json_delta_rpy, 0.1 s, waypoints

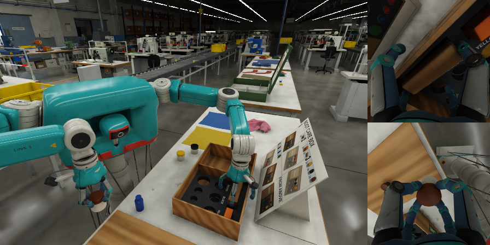R 351 -144 172, 0 0 -100, -68 73 0, 38, tips 0 -25 123, 26 0 123, 0 26 123, -25 0 123. L 516 310 54, 1 0 -100, 47 -88 0, 117, tips 0 66 123, 60 0 124, 0 -64 122, -57 0 124. Base. Camera 841 -176 616, -73 53 -43, 59 81 -1

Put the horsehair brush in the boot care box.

{"right": {"position": {"x": -0.1, "y": 0.0, "z": 0.3}, "rotation": {"roll": -0.1, "pitch": -0.2, "yaw": 0.7}, "grip": 0.18, "thumb": {"thumb_x": 0.0, "thumb_y": 11.9, "thumb_z": -4.9}, "index": {"index_x": -16.0, "index_y": -2.0, "index_z": -7.0}, "middle": {"middle_x": 1.0, "middle_y": -15.9, "middle_z": -6.3}, "ring": {"ring_x": 16.0, "ring_y": -2.0, "ring_z": -6.0}}, "left": {"position": {"x": 0.0, "y": 0.5, "z": -4.5}, "rotation": {"roll": 0.1, "pitch": 0.2, "yaw": -0.3}, "grip": 0.81, "thumb": {"thumb_x": 0.0, "thumb_y": -3.0, "thumb_z": 0.0}, "index": {"index_x": 1.1, "index_y": 0.0, "index_z": 0.0}, "middle": {"middle_x": 0.0, "middle_y": 6.0, "middle_z": 1.0}, "ring": {"ring_x": -1.1, "ring_y": 0.0, "ring_z": 0.0}}, "base": {"forward": 0.0, "left": 0.1, "turn_left": -0.1}}
